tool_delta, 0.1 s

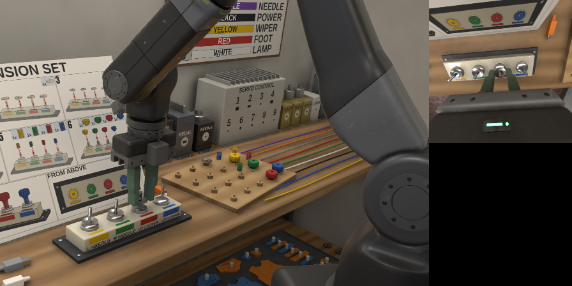R -85 428 851, 0 100 0, 68 0 73, 26. Base. Camera 492, 4 34 94, 99 -11 0

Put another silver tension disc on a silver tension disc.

R500500506500500500488 B500500500
